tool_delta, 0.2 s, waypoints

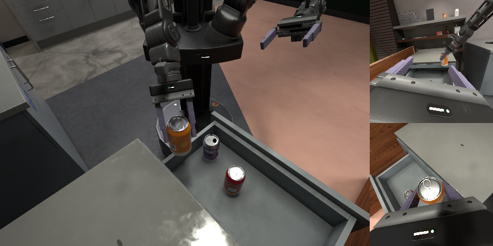R -37 418 326, 13 76 -64, -98 -1 -21, 66. L 282 291 565, -62 7 -78, -72 33 61, 110. Camera 729, -4 75 66, 100 5 0

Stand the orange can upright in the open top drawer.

R469483535505500495490 L500500500500500500500
